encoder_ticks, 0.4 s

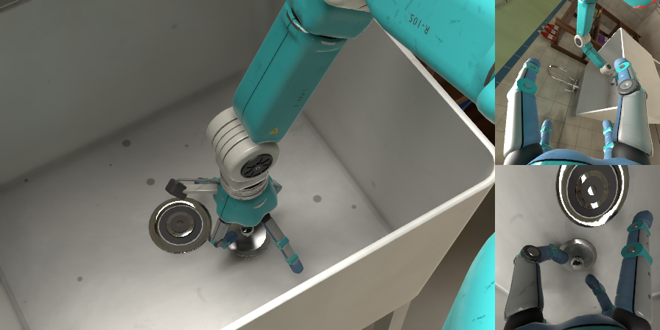R joints 53 60 -112 80 -101 28 -18, 345 -447 31, 0 0 -100, -50 -86 0, 38, tips 0 -26 111, 92 0 112, 0 26 111, -96 0 108. L joints 39 22 -7 99 109 -79 23, 436 66 531, -16 -98 -7, -94 18 -31, 126, tips 0 73 123, 73 0 123, 0 -73 123, -73 0 123. Torso joints 426. Camera 201 48 1056, 14 -49 -86, -97 -25 -1
2652,2734,771,2964,902,2361,1841,38,0,-26,111,92,0,112,0,26,111,-96,0,108,2490,2297,1964,3174,3292,1145,2313,126,0,73,123,73,0,123,0,-73,123,-73,0,123,426

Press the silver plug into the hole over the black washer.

2634,2711,776,2924,920,2351,1818,38,0,-25,111,96,0,108,0,26,111,-96,0,108,2490,2297,1964,3174,3292,1145,2313,126,0,73,123,73,0,123,0,-73,123,-73,0,123,426
